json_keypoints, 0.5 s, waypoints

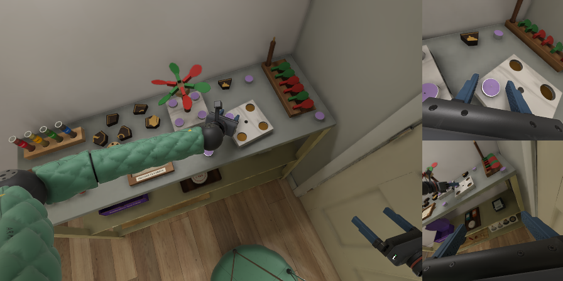R 339 -265 990, 80 32 -50, 21 -94 -26, 110. L 740 122 912, 72 -35 -59, -44 -90 0, 55. Base. Camera 280 160 1696, 41 4 -91, -2 -100 -5
{"right": {"points": [242.2, -303.1, 1049.7, 324.9, -203.6, 1006.2, 352.6, -326.2, 972.9]}, "left": {"points": [653.0, 164.1, 983.3, 723.3, 88.1, 911.9, 756.2, 155.5, 911.9]}, "base": [0.0, 0.0, 0.000]}

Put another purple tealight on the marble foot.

{"right": {"points": [242.2, -303.2, 1049.5, 325.0, -203.7, 1006.1, 352.6, -326.3, 972.7]}, "left": {"points": [604.6, 186.2, 1007.0, 677.3, 112.6, 935.6, 707.8, 181.2, 935.4]}, "base": [0.0, -0.1, 0.000]}
